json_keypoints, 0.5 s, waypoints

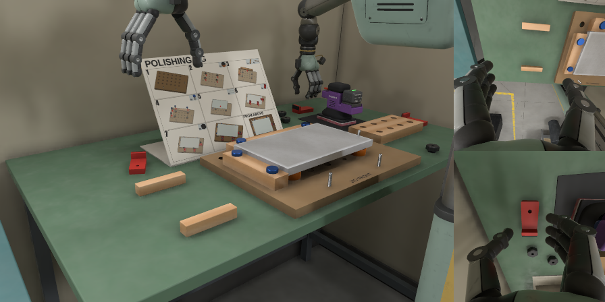R 598 -522 80, 0 0 -100, -98 18 0, 56, tips 0 -38 145, 23 36 147, 0 36 146, -23 36 146. L 377 337 304, -1 0 -100, -18 -98 0, 119, tips 0 69 145, 23 -68 147, 0 -68 147, -23 -68 147. Base. Camera -197 792 405, 63 -69 -36, -73 -68 0
{"right": {"points": [597.9, -522.2, 200.3, 634.9, -528.5, 80.2, 560.3, -515.2, 80.4], "thumb": [0.0, -37.5, 144.9], "index": [23.0, 35.9, 146.5], "middle": [0.0, 35.9, 146.2], "ring": [-23.0, 36.1, 146.2]}, "left": {"points": [377.4, 337.2, 423.5, 363.8, 268.5, 303.7, 389.5, 405.4, 303.3], "thumb": [0.0, 69.2, 145.2], "index": [23.0, -67.7, 146.9], "middle": [0.0, -67.7, 146.9], "ring": [-23.0, -67.7, 147.0]}, "base": [0.0, 0.0, 0.000]}

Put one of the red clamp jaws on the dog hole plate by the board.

{"right": {"points": [598.3, -518.2, 135.7, 636.2, -527.9, 15.9, 562.2, -507.9, 15.4], "thumb": [0.0, -38.1, 144.8], "middle": [0.0, 36.4, 146.0], "ring": [-23.0, 36.4, 146.1]}, "left": {"points": [377.1, 337.6, 423.5, 363.6, 268.8, 303.7, 389.4, 405.8, 303.2], "thumb": [0.0, 69.1, 145.3], "index": [23.0, -67.6, 146.9], "middle": [0.0, -67.6, 147.0], "ring": [-23.0, -67.6, 147.0]}, "base": [0.1, -0.1, 0.000]}
